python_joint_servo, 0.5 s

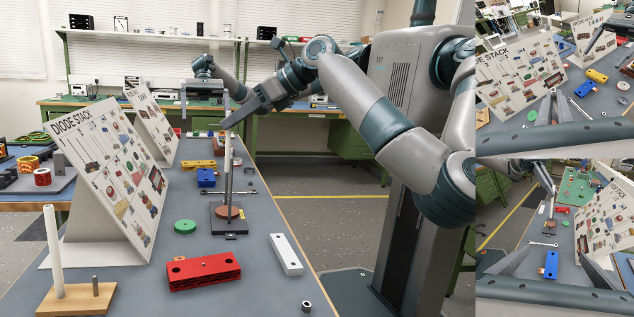R joints 55 38 -34 90 -82 85 -46, 668 -158 195, 7 77 -63, 100 -8 0, 128. L joints 51 37 -38 125 -130 80 26, 655 108 231, 63 -48 -61, -60 -80 0, 12. Torso joints 682. Camera 820 830 365, -25 -93 -29, -97 24 5
right.servo_j([0.953, 0.660, -0.598, 1.577, -1.432, 1.476, -0.806])
right.gripper.move(0.128)
left.servo_j([0.896, 0.641, -0.671, 2.188, -2.262, 1.397, 0.457])
left.gripper.move(0.012)
torso.move(0.682)

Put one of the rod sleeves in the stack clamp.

right.servo_j([0.953, 0.659, -0.598, 1.576, -1.433, 1.476, -0.806])
left.servo_j([0.723, 0.655, -0.706, 2.154, -2.387, 1.243, 0.396])
left.gripper.move(0.000)
